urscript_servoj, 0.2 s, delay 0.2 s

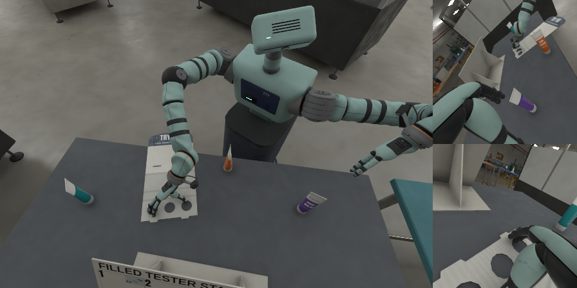R joints 119 28 -117 72 83 -52 138, 695 -1 7, 22 34 -92, 89 -46 4, 81, tips 13 -20 98, 18 98 99, 4 101 99. L joints 125 144 -74 121 161 -109 22, 278 436 244, 0 0 -100, -90 43 0, 81, tips 13 10 103, 18 -89 104, 3 -90 105. Torso joints 168. Base. Camera 776 253 735, -47 -34 -82, -62 79 3
servoj([2.0747, 0.4804, -2.0388, 1.2496, 1.4432, -0.9061, 2.4100]) # right
rq_move(0) # right
set_thumb([0.013, -0.020, 0.098]) # right
set_index([0.018, 0.098, 0.099]) # right
set_middle([0.004, 0.101, 0.099]) # right
servoj([2.1847, 2.5085, -1.2864, 2.1063, 2.8128, -1.9009, 0.3919]) # left
rq_move(0) # left
set_thumb([0.013, 0.010, 0.103]) # left
set_index([0.018, -0.089, 0.104]) # left
set_middle([0.003, -0.090, 0.105]) # left
set_torso([0.168])
set_base([0.000, 0.000, 0.0000])

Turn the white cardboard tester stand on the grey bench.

servoj([2.0006, 0.5181, -1.9522, 1.1841, 1.4570, -0.6610, 1.9267]) # right
set_thumb([0.014, -0.020, 0.098]) # right
set_index([0.018, 0.099, 0.099]) # right
set_middle([0.004, 0.095, 0.101]) # right
servoj([2.1838, 2.5072, -1.2841, 2.1046, 2.8139, -1.9022, 0.3930]) # left
